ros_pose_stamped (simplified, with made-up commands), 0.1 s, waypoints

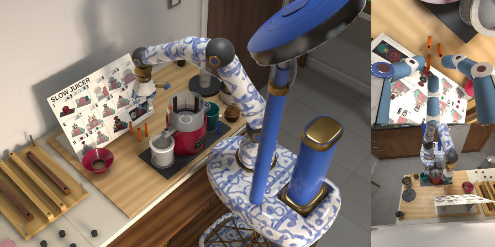R 507 168 207, 1 -1 -100, -17 98 -1, 28, tips 0 -22 147, 19 11 147, -19 11 146. Base. Camera -516 971 1433, 49 -50 -72, -71 -71 0
pose: {position: {x: 0.5074, y: 0.1679, z: 0.2074}, orientation: {x: -0.087, y: 0.996, z: -0.006, w: 0.005}}
gripper: {position: 0.0277}
thumb: {thumb_x: 0.0000, thumb_y: -0.0215, thumb_z: 0.1470}
index: {index_x: 0.0191, index_y: 0.0109, index_z: 0.1466}
middle: {middle_x: -0.0189, middle_y: 0.0110, middle_z: 0.1465}
base: {forward: 0.0000, left: 0.0000, turn_left: 0.000}

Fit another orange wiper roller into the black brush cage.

pose: {position: {x: 0.5265, y: 0.1798, z: 0.1822}, orientation: {x: -0.077, y: 0.997, z: -0.001, w: 0.008}}
gripper: {position: 0.0274}
thumb: {thumb_x: 0.0000, thumb_y: -0.0216, thumb_z: 0.1469}
index: {index_x: 0.0189, index_y: 0.0114, index_z: 0.1465}
middle: {middle_x: -0.0188, middle_y: 0.0107, middle_z: 0.1461}
base: {forward: 0.0002, left: -0.0001, turn_left: 0.000}
